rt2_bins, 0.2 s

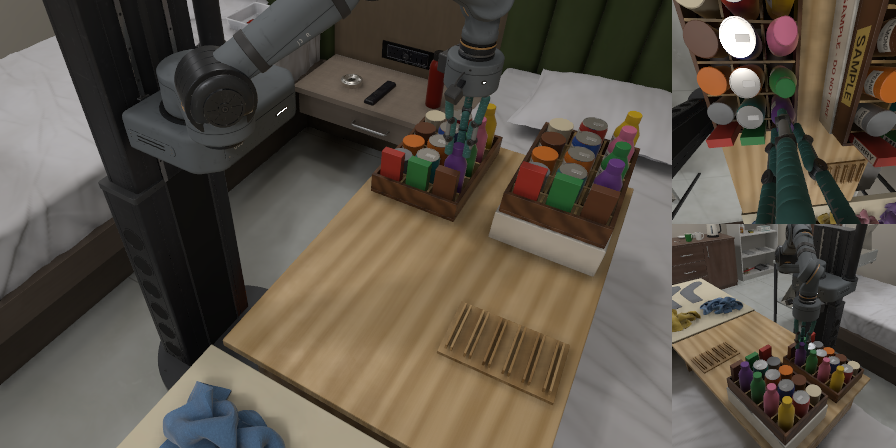R 464 288 939, 1 -1 -100, 74 67 0, 26. Base. Camera 719 -603 1562, -38 62 -69, 85 53 0

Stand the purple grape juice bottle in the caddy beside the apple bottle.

0 128 128 126 128 128 128 255 128 128 128
